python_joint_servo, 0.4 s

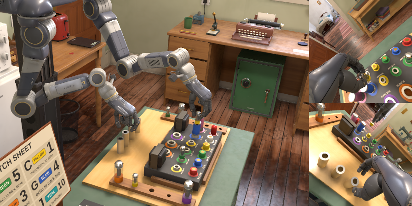R joints -19 -12 -12 118 -16 -73 23, 335 -69 944, 0 0 -100, 99 13 0, 41, tips 15 19 124, 23 75 125, 6 75 125, -10 40 66, -22 39 59. L joints -16 43 -6 67 -5 -75 16, 606 27 1023, 0 0 -100, -99 10 0, 13, tips 15 -32 125, 24 -60 125, 7 -60 126, -10 -42 56, -22 -41 51. Torso joints 710. Base. Camera 894 -1287 1754, -30 83 -46, 93 37 6
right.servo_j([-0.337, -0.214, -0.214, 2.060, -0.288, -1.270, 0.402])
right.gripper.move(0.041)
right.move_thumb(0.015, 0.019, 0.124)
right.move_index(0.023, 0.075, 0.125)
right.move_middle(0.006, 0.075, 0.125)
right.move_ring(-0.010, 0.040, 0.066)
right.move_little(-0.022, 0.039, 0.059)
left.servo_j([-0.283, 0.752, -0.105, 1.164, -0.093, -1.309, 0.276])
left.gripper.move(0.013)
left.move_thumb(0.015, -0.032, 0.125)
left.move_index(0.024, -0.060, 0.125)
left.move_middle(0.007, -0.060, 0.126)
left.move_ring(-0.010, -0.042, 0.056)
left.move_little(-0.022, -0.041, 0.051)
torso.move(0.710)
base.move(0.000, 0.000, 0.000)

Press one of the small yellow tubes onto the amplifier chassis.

right.servo_j([-0.337, -0.215, -0.214, 2.058, -0.288, -1.269, 0.403])
right.move_middle(0.006, 0.074, 0.125)
right.move_ring(-0.010, 0.040, 0.065)
right.move_little(-0.021, 0.039, 0.060)
left.servo_j([-0.328, 0.694, -0.126, 1.079, -0.111, -1.175, 0.335])
left.gripper.move(0.000)
left.move_thumb(0.015, -0.046, 0.120)
left.move_index(0.023, -0.055, 0.123)
left.move_middle(0.006, -0.051, 0.122)
left.move_ring(-0.011, -0.043, 0.055)
left.move_little(-0.021, -0.041, 0.052)
